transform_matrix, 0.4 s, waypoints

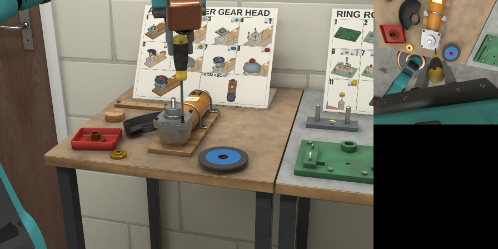R 331 -278 258, 0 0 -100, 19 -98 0, 31. Camera -780 -347 532, 92 5 -38, 4 -100 -3
matrix: 0.983 0.186 -0.001 0.331 0.186 -0.983 -0.002 -0.278 -0.002 0.002 -1.000 0.258; gripper: 0.031

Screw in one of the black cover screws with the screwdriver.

matrix: 1.000 -0.023 -0.003 0.332 -0.023 -1.000 -0.002 -0.278 -0.003 0.002 -1.000 0.256; gripper: 0.022
